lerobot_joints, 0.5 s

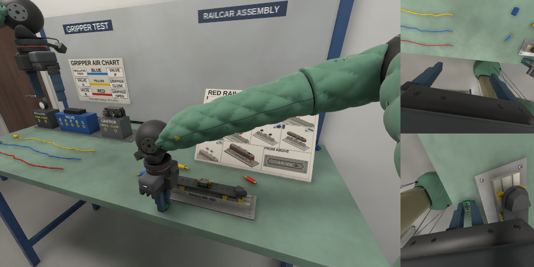R joints 100 14 -108 127 -92 72 21, 465 124 13, 0 0 -100, 100 1 0, 16. L joints 28 112 -12 131 116 -90 33, 453 506 298, 0 0 -100, 0 -100 0, 110. Torso joints 630. Base. Camera 156 -158 405, 81 42 -40, 45 -89 -3
{"right_j1.pos": 99.7, "right_j2.pos": 13.6, "right_j3.pos": -107.6, "right_j4.pos": 126.5, "right_j5.pos": -91.8, "right_j6.pos": 72.0, "right_j7.pos": 21.1, "right_grip.pos": 14, "left_j1.pos": 28.0, "left_j2.pos": 112.3, "left_j3.pos": -11.5, "left_j4.pos": 130.8, "left_j5.pos": 116.4, "left_j6.pos": -90.2, "left_j7.pos": 33.2, "left_grip.pos": 100, "t1.pos": 630.2, "forward.pos": 0.0, "left.pos": 0.0, "turn_left.pos": 0.0}

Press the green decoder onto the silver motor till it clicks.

{"right_j1.pos": 102.6, "right_j2.pos": 14.4, "right_j3.pos": -104.8, "right_j4.pos": 127.1, "right_j5.pos": -87.4, "right_j6.pos": 73.4, "right_j7.pos": 20.2, "right_grip.pos": 7, "left_j1.pos": 28.0, "left_j2.pos": 112.4, "left_j3.pos": -11.4, "left_j4.pos": 130.7, "left_j5.pos": 116.5, "left_j6.pos": -90.3, "left_j7.pos": 33.2, "left_grip.pos": 100, "t1.pos": 629.2, "forward.pos": 0.1, "left.pos": 0.0, "turn_left.pos": 0.0}
